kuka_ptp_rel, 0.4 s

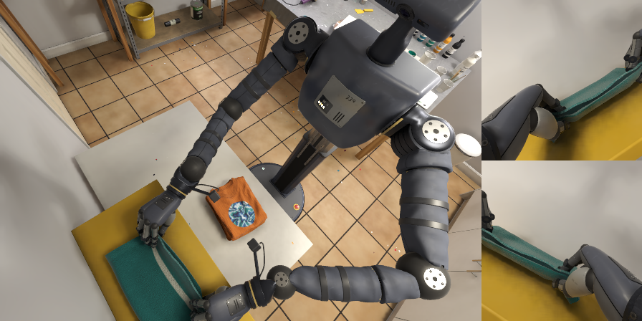R joints 43 9 -36 74 5 -30 36, 753 -19 383, 59 33 -74, 75 11 65, 2, tips 17 35 126, 22 52 126, 9 51 126, -13 49 122, -28 49 109. L joints 75 43 -95 80 -20 -21 117, 747 176 383, 59 -32 -74, -76 10 -65, 3, tips 13 -33 125, 22 -50 126, 1 -51 125, -12 -47 121, -27 -49 110. Torso joints 898. Base. Camera 679 131 1040, -37 -28 -89, -78 62 13

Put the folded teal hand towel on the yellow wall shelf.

R: PTP_REL {A1 -0.21, A2 -0.22, A3 0.10, A4 0.49, A5 -0.40, A6 -0.45, A7 0.09}
R: GRIP(0.0)
R: SET_thumb({thumb_x -2.9, thumb_y -19.6, thumb_z 11.1})
R: SET_index({index_x 2.2, index_y 17.0, index_z 8.1})
R: SET_middle({middle_x -0.6, middle_y 10.9, middle_z 3.5})
R: SET_ring({ring_x 0.1, ring_y 6.8, ring_z -0.3})
R: SET_little({little_x -2.3, little_y 8.4, little_z 1.6})
L: PTP_REL {A1 -0.20, A2 0.23, A3 0.23, A4 0.03, A5 -0.21, A6 0.19, A7 0.04}
L: GRIP(0.0)
L: SET_thumb({thumb_x -3.0, thumb_y 17.6, thumb_z 10.9})
L: SET_index({index_x 1.7, index_y -16.1, index_z 8.0})
L: SET_middle({middle_x -0.6, middle_y -12.2, middle_z 4.0})
L: SET_ring({ring_x -1.4, ring_y -11.5, ring_z 2.8})
L: SET_little({little_x -2.6, little_y -9.0, little_z 1.5})
